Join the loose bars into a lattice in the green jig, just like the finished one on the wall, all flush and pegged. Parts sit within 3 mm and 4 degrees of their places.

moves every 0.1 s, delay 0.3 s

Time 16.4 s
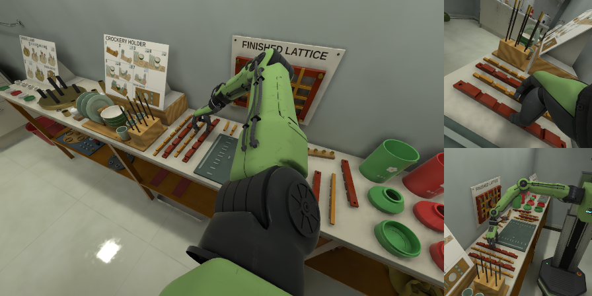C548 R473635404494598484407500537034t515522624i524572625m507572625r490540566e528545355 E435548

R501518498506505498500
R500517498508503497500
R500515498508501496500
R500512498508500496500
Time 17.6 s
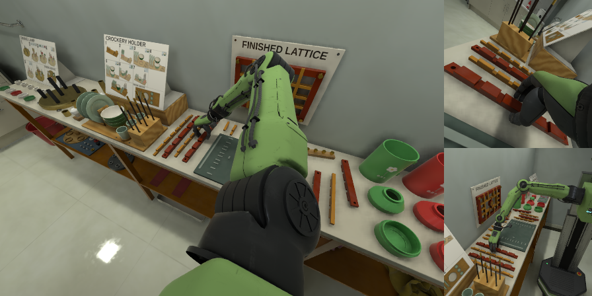C548 R473646404500600500410500544035t515522624i524572625m507572625r490540566e529547355 E435548

Rt500505500i500495500m500495500
Rt500504500i500495500m500495500
Rt500504500i500495500m500495500
Rt500504500i500494500m500494500
Rt500504499i500498499m499498499
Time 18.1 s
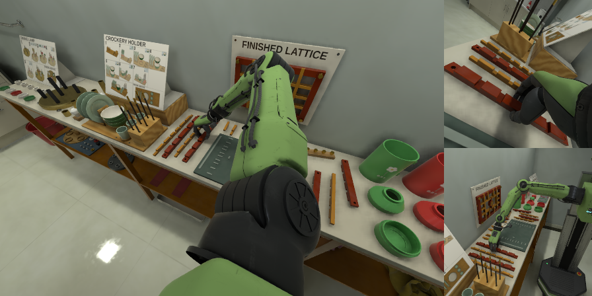C548 R473646404500600500410500544025t515527624i524567626m507567625r490540566e529547355 E435548

Rt501512496i499495498m499495497r500500498
Rt502520493i498492497m499492496r500500497
Rt502520493i498491497
Ri499490497m500490496r500500497
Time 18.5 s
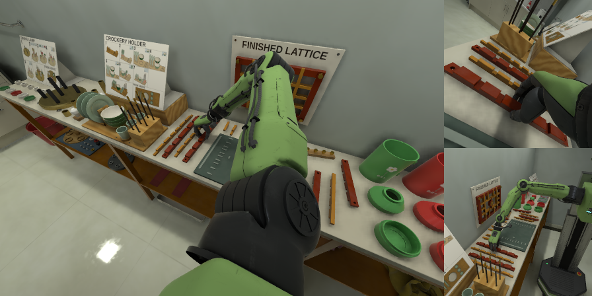C548 R473646404500600500410500544021t515528625i524564626m506564626r490540566e529547355 E435548

Rr500500497
hold
Rt501519494r500500497
hold
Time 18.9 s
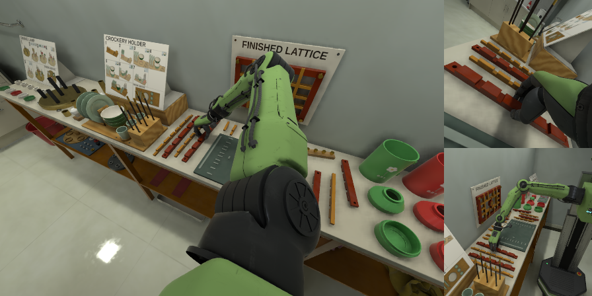C548 R473646404500600500410500544019t515530624i524564625m507564625r490540562e529547355 E435548

Rr499498501
hold
hold
Rr500498502
hold
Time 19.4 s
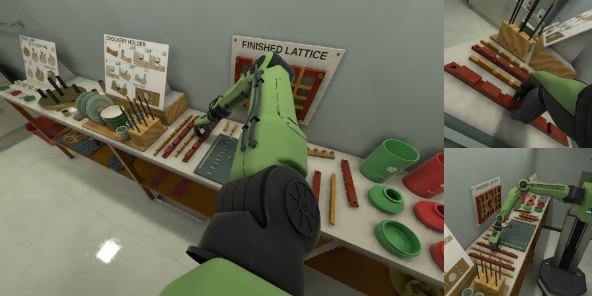C548 R473646404500600500410500544019t515530624i524564625m507564625r490540559e529547355 E435548

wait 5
R500498499
R500492499e499492500
R500484500e499484500
R500477500e499479500
R500471499e499477500
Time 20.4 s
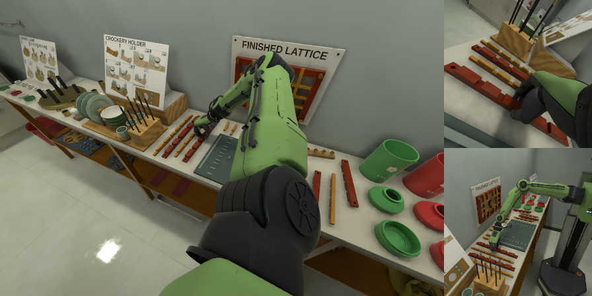C548 R473646404500600500410500544019t515530624i524564625m507564625r490537562e529547355 E435548

R500470499e500476500
R501473499e500477500
R501474498e499477500
R501474498e499477500
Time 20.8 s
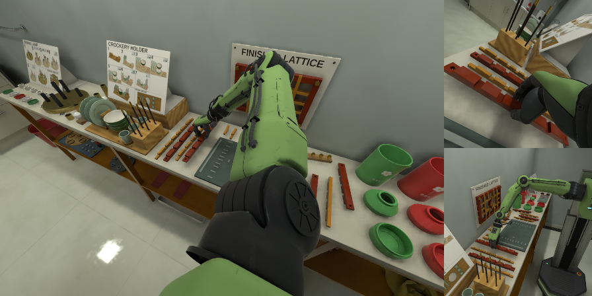C548 R473645404500600500410500543019t515530624i524564625m507564625r490537562e529547355 E435548

R501474498e499477500
R501477498e499477500
R501482498e500479500
R501490498
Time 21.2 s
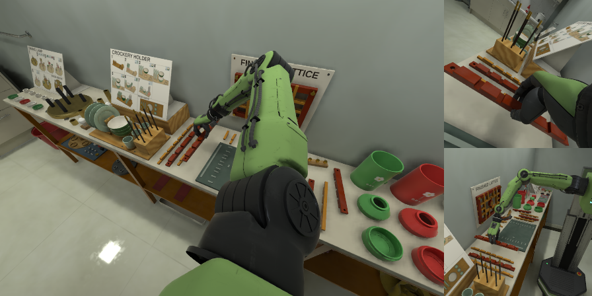C548 R473645404499600499410500543019t515530624i524564625m507564625r490537562e529547355 E435548

hold
hold
hold
hold
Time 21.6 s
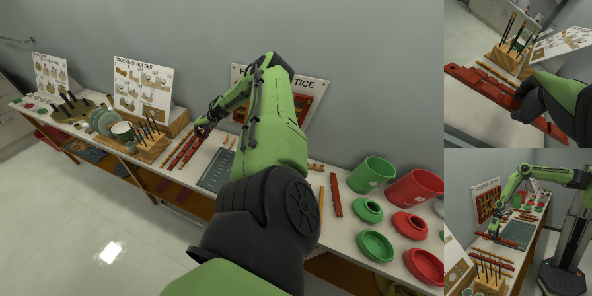C548 R473646404500600500410500544019t515530624i524564625m507564625r490537562e529547355 E435548

R504509494500505501500
R508519486501512503500
R513529477502519505500
R515530471504523505500
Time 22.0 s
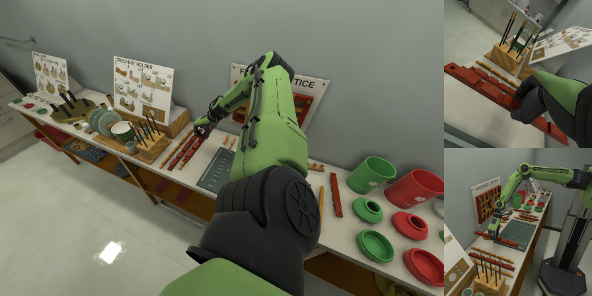C548 R473646404500600500410500544019t515530624i524564625m507564625r490537562e529547355 E435548

R514527466504525505500
R512520465504526504500
R513513464503527502500
R516508464503527501500
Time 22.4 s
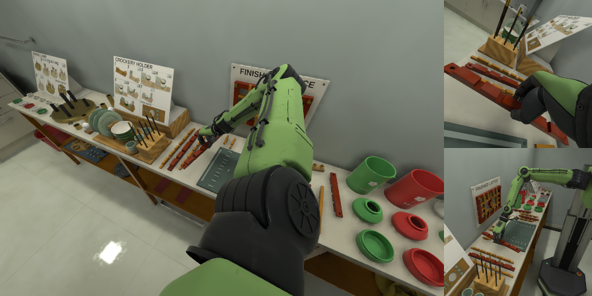C548 R478657395495600504424494564019t515530624i524564625m507564625r490537562e540555352 E435548

R520504463502527500500
R524502461500527500500
R529500458499527500500
R533499457499527499500
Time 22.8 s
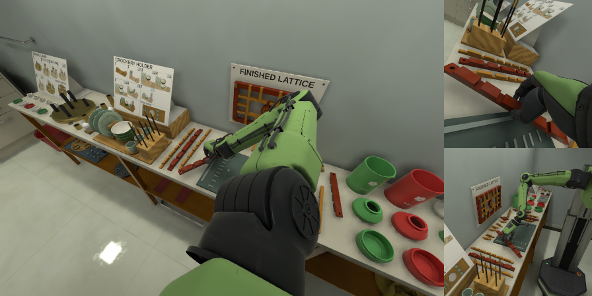C548 R484663381494599511454487588019t515530624i524564625m507564625r490537562e553569345 E435548

R536499456498527499500
R538499455498527500500
R538499453497527500500
R535500453497526499500
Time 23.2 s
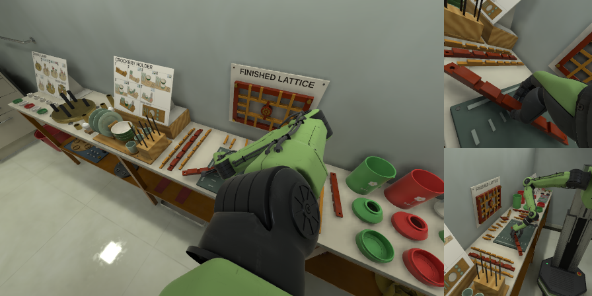C548 R495663364498599512492488599019t515530624i524564625m507564625r490537562e560577337 E435548

R525500464497519499500
R514500478498511499500
R507501490499506499500
R503501495
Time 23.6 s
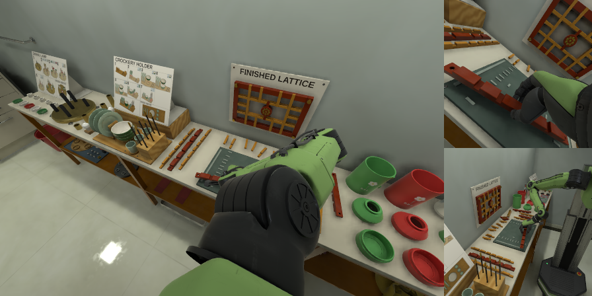C548 R510662345501600508530492595019t515530624i524564625m507564625r490537562e569585326 E435548

R501500497
hold
hold
R500500500500500500500
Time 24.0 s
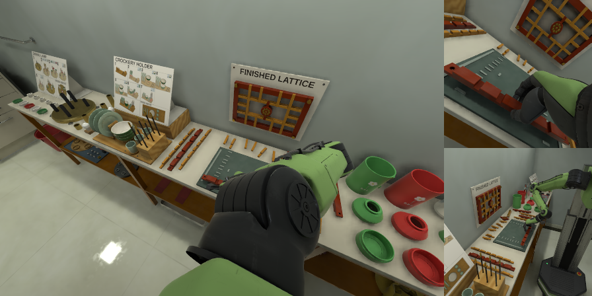C548 R515662339503600506541493591019t515530624i524564625m507564625r490537562e571589321 E435548

hold
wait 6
R500506499499501500500
R500511499498502501500
R500511500498502501500
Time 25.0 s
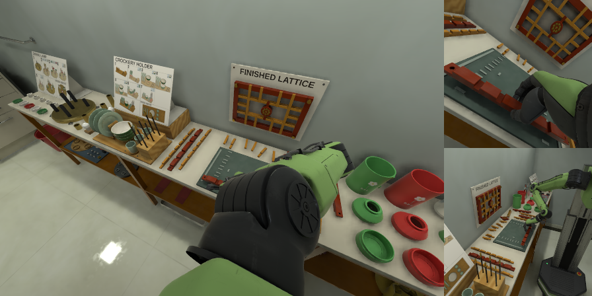C548 R515662338503600506541494591019t515530624i524564625m507564625r490537562e572589320 E435548

R500507500
R500504500
hold
hold
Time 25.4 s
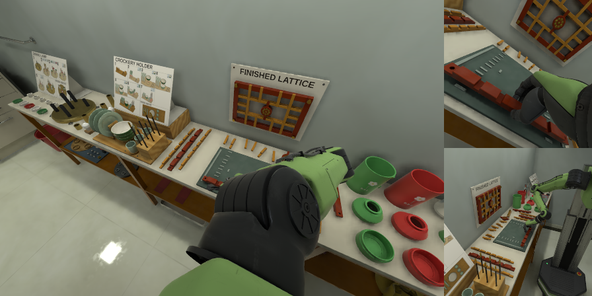C548 R515666338502600504542496590019t515530624i524564625m507564625r490537562e572592318 E435548

R499499499
hold
hold
hold
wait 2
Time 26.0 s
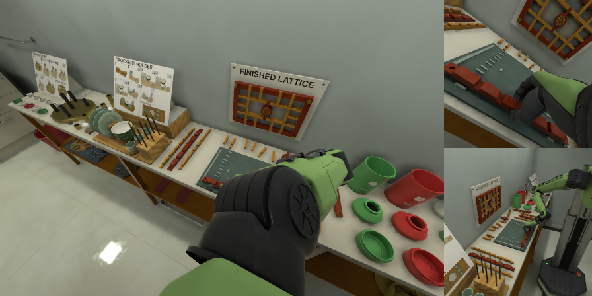C548 R515667338502600503543496590019t515530624i524564625m507564625r490537562e572593317 E435548

R500503500500500501500
R501506500499500501500
R501506500
R500504500
hold
R500501499
R500500499500500501500
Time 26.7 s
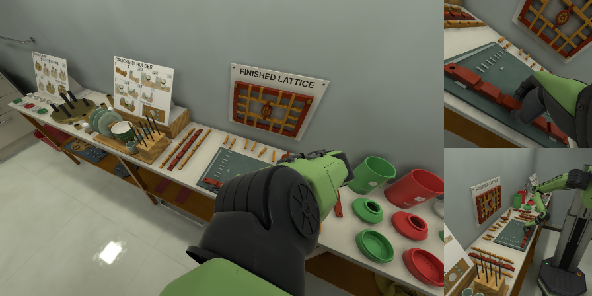C548 R515669338501600502543498590019t515530624i524564625m507564625r490537562e572593316 E435548

hold
R500500500500500500500
hold
hold
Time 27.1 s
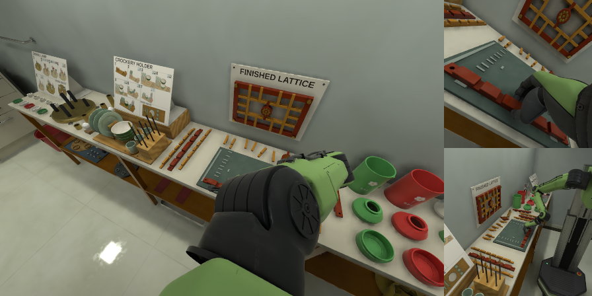C548 R515669338501600502543498590019t515530624i524564625m507564625r490537562e572593316 E435548

Rt501514496i499493498m499492497r500499501
Rt500505499i500498499m500497499
Rt500499500i500501500m500501500r500501500
Rt500498500i500502500m500502500r500501499
Rt500497500i500503500m500503500
Rt500496500i500504500m500504500
Rt500495500i500506500m500506500r500501502
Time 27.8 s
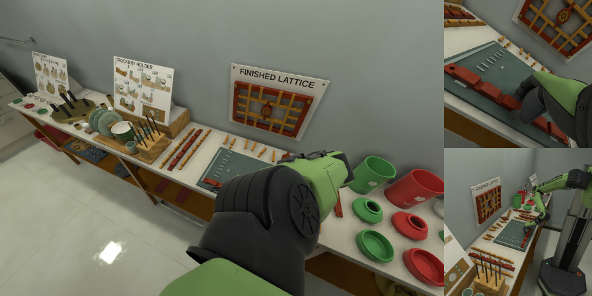C548 R515669338501600502543498590021t515529624i524565625m507565625r490536563e572593316 E435548

Rr500502503
Rr500502503
Rr500502502
hold
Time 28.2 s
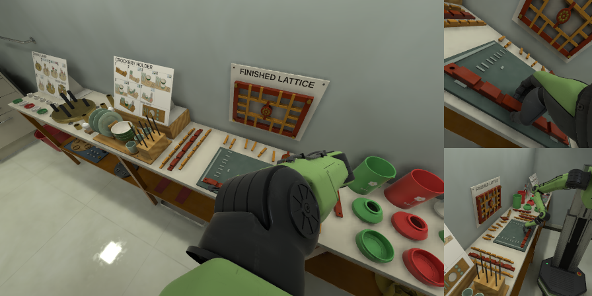C548 R515669338501600502543498590030t515524624i524569625m507569625r490537562e572593316 E435548

hold
R499499499
R499493499501500500500
R500486500503500500500
R500481500504499499500
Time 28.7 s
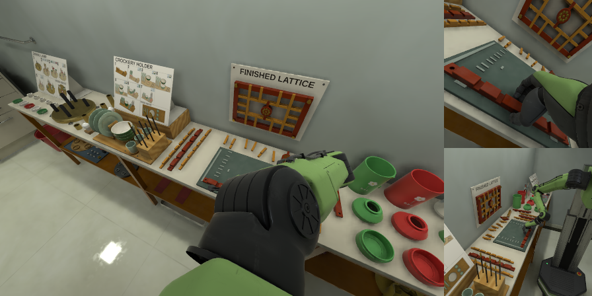C548 R515669338501600502543498590035t515522624i524572625m507572625r490540566e572593316 E435548

R500481499504499499500
R500487499
hold
hold
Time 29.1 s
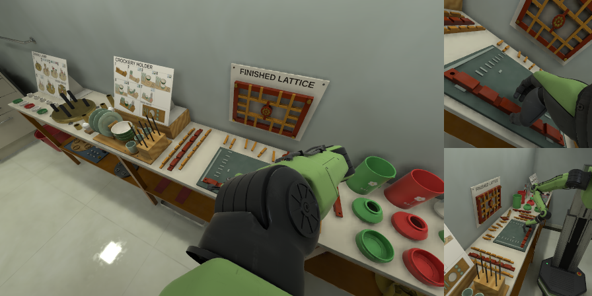C548 R515664338501600505542495590035t515522624i524572625m507572625r490540566e572590319 E435548

hold
B503500500
B513500500
B527500501
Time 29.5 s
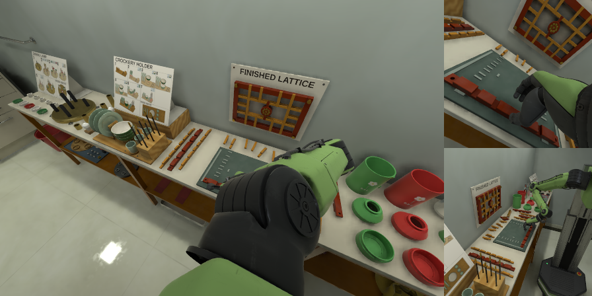C548 R515661338501600507542493590035t515522624i524572625m507572625r490540566e572588321 E435548

B541500501
B552500501
B559500501
B562500501
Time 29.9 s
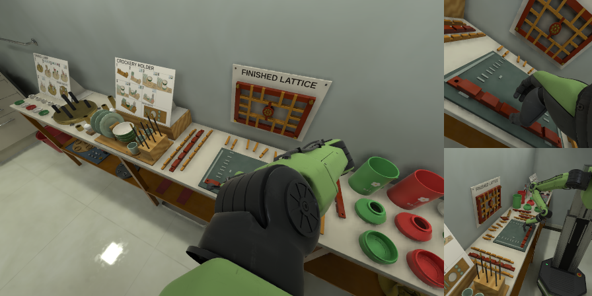C548 R514661339501600507542493590035t515522624i524572625m507572625r490540566e570588322 E435548

B562500501
B557500501
B550500501
B539500501
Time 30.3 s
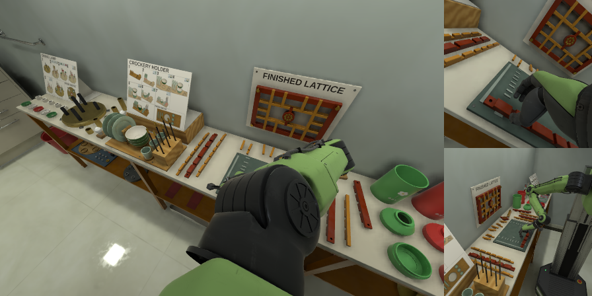C548 R515661338501600507542493590035t515522624i524572625m507572625r490540566e571588321 E435548

B525500501
B511500500
hold
hold
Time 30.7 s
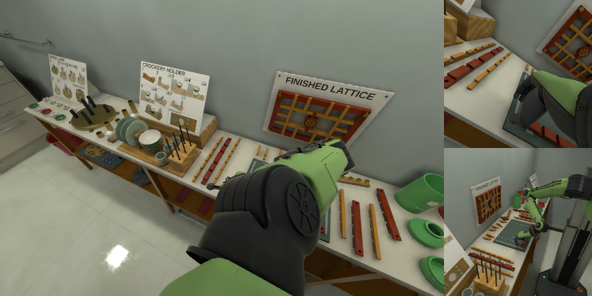C549 R515661338502600507542493590035t515522624i524572625m507572625r490540566e572588321 E435548

hold
hold
hold
hold
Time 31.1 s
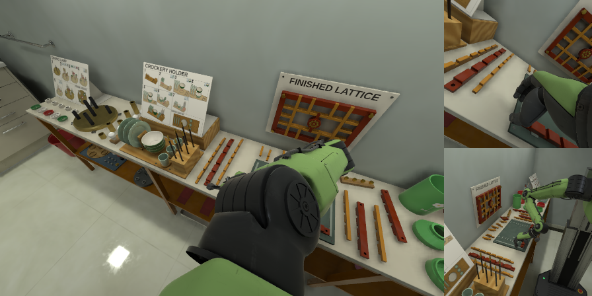C548 R515661338501600507542493590035t515522624i524572625m507572625r490540566e571588322 E435548

hold
R495503506499494500500t500504500i500495500m499495500
R488506513499488500500
R481508520498481500500t500504500i499495500m500495500
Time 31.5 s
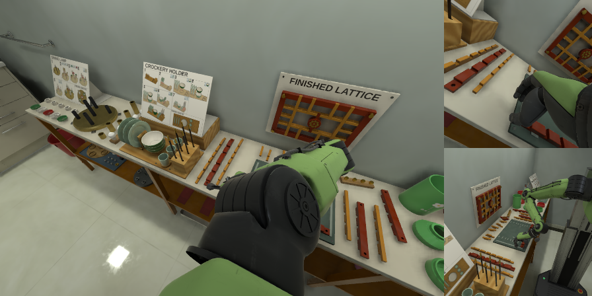C548 R515661338501600507542493590035t515522624i524572625m507572625r490540566e572588321 E435548

R475508524498476500500i499499500m500499500
R471506525499473500500t501508498i499496499m500496498r500501499
R468503526500473500500t500501500i500498500m500498500r501500500
R466501527500472500500t501507499i500496499m500495499r500500499
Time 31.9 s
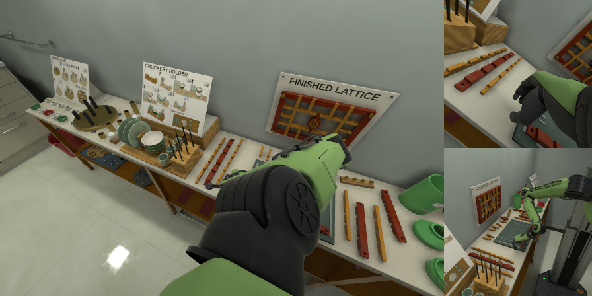C548 R510663343500600506527495596026t515526624i524567625m506567625r490540566e570585326 E435548

R466499528501472501500t500499500i501500500m500500501r500500501
R467498530501473501500t500497501i500502501m500502501
R469498532501473501500t499496501i500503501m500503501
R473499533501473500500
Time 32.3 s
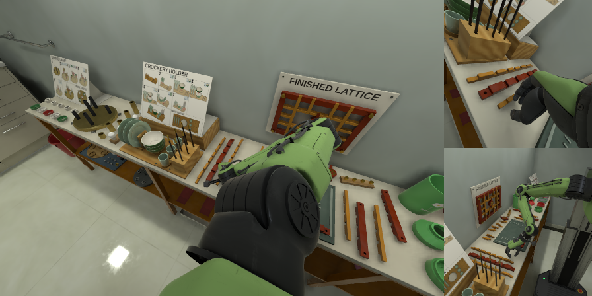C548 R498666354499600504488496599018t515530624i523564625m506564625r490540565e563578335 E435548

R479500533501473499500
R485500533500473499500
R491498533498473499500
R497495532498473498500
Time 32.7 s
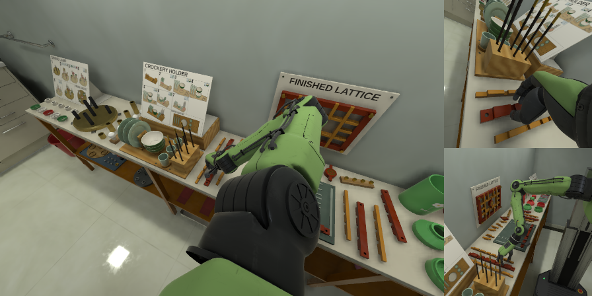C548 R485665367497600505450494586022t515528624i523566626m506566626r490540566e554568344 E435548

R500492529498474498500
R502492520498481498500
R502494511499489499500
R501497504499494499500
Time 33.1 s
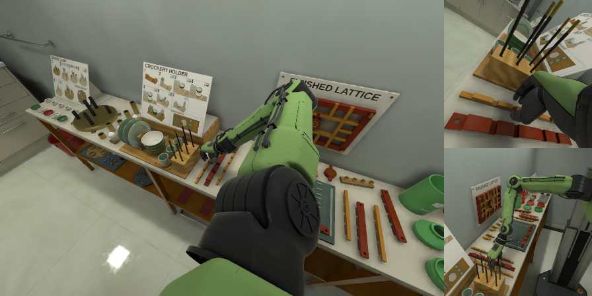C548 R481664381498600502420497560022t515528624i523566626m506566626r490540566e546560350 E435548

R501498502
R500499501500499500500
hold
hold
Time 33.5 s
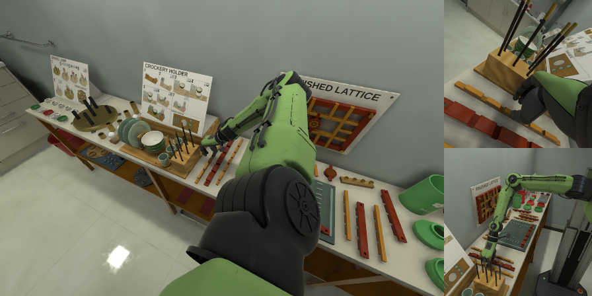C548 R482662387500600500410500543022t515528624i523566626m506566626r490540566e542557352 E435548

hold
hold
hold
R500500499
